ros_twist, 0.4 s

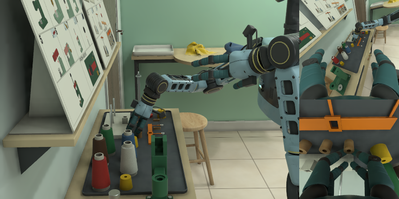R 570 -222 36, 46 0 -89, 0 100 0, 6, tips 18 -11 131, 19 11 132, -19 10 131, -19 -10 131. L 333 229 383, 48 -77 -42, -87 -39 -29, 112, tips 19 66 131, 19 -66 131, -19 -66 131, -19 66 131. Base. Camera 519 1091 621, -1 -94 -33, -100 2 -2

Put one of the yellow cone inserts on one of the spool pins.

right_twist: {linear: {x: -0.046, y: 0.001, z: -0.001}, angular: {x: 0.00, y: 0.00, z: 0.00}}
right_gripper: {position: 0.000}
right_thumb: {thumb_x: 0.000, thumb_y: 0.000, thumb_z: 0.000}
right_index: {index_x: 0.000, index_y: -0.003, index_z: -0.003}
right_middle: {middle_x: 0.000, middle_y: 0.000, middle_z: 0.000}
right_ring: {ring_x: 0.000, ring_y: 0.000, ring_z: 0.000}
left_twist: {linear: {x: 0.000, y: 0.000, z: 0.000}, angular: {x: 0.00, y: 0.00, z: 0.00}}
left_gripper: {position: 0.112}
left_thumb: {thumb_x: 0.000, thumb_y: 0.000, thumb_z: 0.000}
left_index: {index_x: 0.000, index_y: 0.000, index_z: 0.000}
left_middle: {middle_x: 0.000, middle_y: 0.000, middle_z: 0.000}
left_ring: {ring_x: 0.000, ring_y: 0.000, ring_z: 0.000}
cmd_vel: {linear: {x: 0.000, y: 0.000}, angular: {z: 0.000}}
